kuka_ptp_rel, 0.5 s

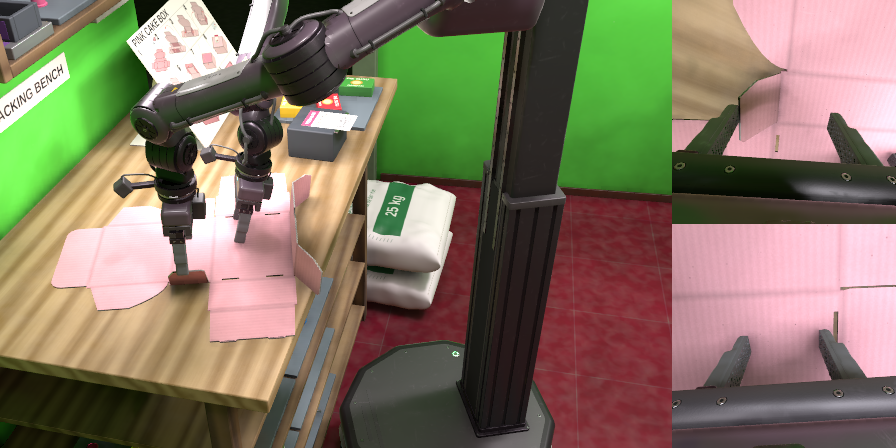R joints 58 15 -110 72 -43 -34 142, 451 -43 847, 27 -1 -96, -2 -100 0, 69. L joints 63 12 -95 47 -62 -11 119, 551 100 904, 3 -3 -100, -6 -100 3, 91. Torso joints 945. Base. Camera 434 1208 1710, -11 -81 -57, -99 15 -2

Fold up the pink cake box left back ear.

R: PTP_REL {A1 -0.01, A2 -0.21, A3 0.08, A4 -0.50, A5 -0.08, A6 0.32, A7 -0.16}
R: GRIP(70.0)
L: PTP_REL {A1 -0.82, A2 -1.51, A3 0.05, A4 -0.01, A5 2.18, A6 -2.56, A7 0.91}
L: GRIP(50.7)
